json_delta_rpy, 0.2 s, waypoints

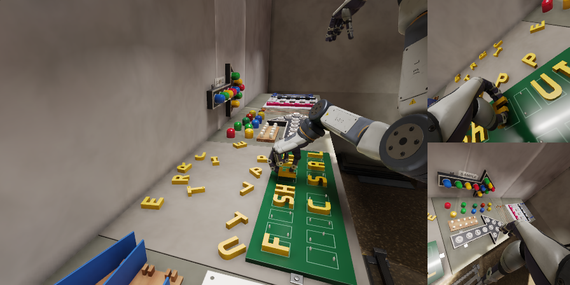R 516 59 461, 0 0 -100, 100 0 0, 96, tips 15 -12 123, 21 106 124, 4 106 125, -13 107 122, -28 104 102. L 301 385 45, 1 -2 -100, -57 -82 1, 28, tips 15 -25 124, 23 -68 125, 7 -68 125, -10 -42 56, -22 -42 51. Base. Camera -345 784 413, 91 -22 -34, -25 -97 -3

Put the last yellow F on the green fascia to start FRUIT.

{"right": {"position": {"x": 0.4, "y": 0.8, "z": -0.2}}, "left": {"position": {"x": -0.6, "y": 0.8, "z": -8.0}, "grip": 0.14, "thumb": {"thumb_x": 0.9, "thumb_y": -14.4, "thumb_z": -3.5}, "index": {"index_x": -0.9, "index_y": 8.1, "index_z": -1.9}, "middle": {"middle_x": -0.4, "middle_y": 8.1, "middle_z": -2.5}, "ring": {"ring_x": 0.7, "ring_y": 0.4, "ring_z": 0.5}, "little": {"little_x": 0.4, "little_y": 0.0, "little_z": 0.0}}}
